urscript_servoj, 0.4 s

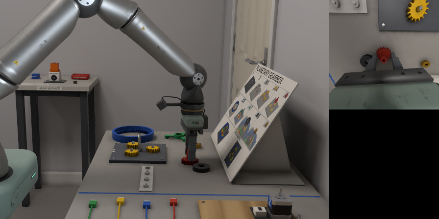R joints -18 39 0 92 0 50 13, 577 176 29, 0 0 -100, -9 100 0, 39. Torso joints 414. Base. Camera 480 -973 422, 2 97 -22, 100 -1 2
servoj([-0.3155, 0.6772, -0.0001, 1.6004, 0.0020, 0.8669, 0.2195])
rq_move(164)
set_torso([0.414])
set_base([0.000, 0.000, 0.0000])

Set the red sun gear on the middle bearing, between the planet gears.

servoj([-0.3140, 0.6791, 0.0020, 1.5996, 0.0002, 0.8659, 0.2119])
rq_move(255)
